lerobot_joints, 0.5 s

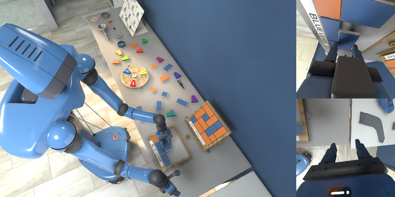R joints 17 34 105 0 -109 120, 634 -389 1008, 47 -15 -87, 57 -70 43, 59. L joints -23 28 88 19 -90 146, 598 -89 885, 25 -46 -85, 88 47 1, 46. Torso joints 607. Base. Camera 514 -481 2178, -4 51 -86, 100 5 -2
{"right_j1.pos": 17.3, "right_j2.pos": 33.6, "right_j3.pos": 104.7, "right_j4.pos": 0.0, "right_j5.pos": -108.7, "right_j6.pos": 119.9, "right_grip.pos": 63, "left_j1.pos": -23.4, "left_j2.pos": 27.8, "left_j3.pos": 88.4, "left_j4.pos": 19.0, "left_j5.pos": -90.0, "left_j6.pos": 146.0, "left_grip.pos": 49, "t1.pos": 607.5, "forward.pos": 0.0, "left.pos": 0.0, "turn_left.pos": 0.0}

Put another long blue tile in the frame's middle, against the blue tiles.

{"right_j1.pos": 17.3, "right_j2.pos": 33.6, "right_j3.pos": 104.7, "right_j4.pos": 0.0, "right_j5.pos": -108.7, "right_j6.pos": 119.9, "right_grip.pos": 63, "left_j1.pos": -23.4, "left_j2.pos": 27.1, "left_j3.pos": 87.4, "left_j4.pos": 19.2, "left_j5.pos": -88.3, "left_j6.pos": 145.4, "left_grip.pos": 38, "t1.pos": 607.5, "forward.pos": 0.1, "left.pos": -0.2, "turn_left.pos": 0.0}
